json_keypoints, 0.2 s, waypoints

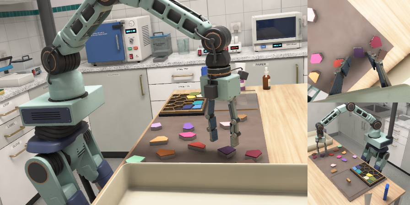R 612 -173 71, 1 0 -100, 83 -56 1, 62. Base. Camera 683 -1064 447, -28 92 -27, 96 25 -12
{"arm": {"points": [611.1, -172.9, 190.6, 578.4, -149.7, 70.4, 646.0, -195.7, 70.9]}, "base": [0.0, 0.0, 0.000]}

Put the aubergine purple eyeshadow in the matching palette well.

{"arm": {"points": [611.0, -172.8, 186.6, 578.3, -149.6, 66.3, 645.9, -195.6, 66.9]}}
